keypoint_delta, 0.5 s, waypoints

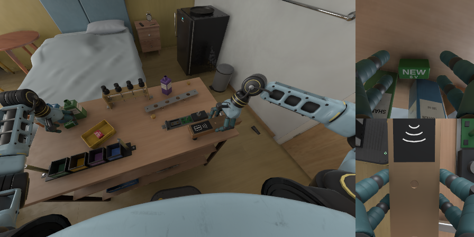R 184 471 300, -35 93 -12, -32 0 95, 52, tips 19 -34 130, 19 34 131, -19 33 131, -19 -34 131. L -577 521 325, -11 98 15, -81 0 -58, 61, tips 19 39 131, 19 -39 131, -19 -39 131, -19 39 131. Base. Camera 569, 0 82 57, 100 0 0

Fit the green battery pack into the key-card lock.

R500500500496499513505499486t500521495i499467489m499467489r499533490 L492525511504503489511501494t500500500i500500500m500500500r500500500 B500500500
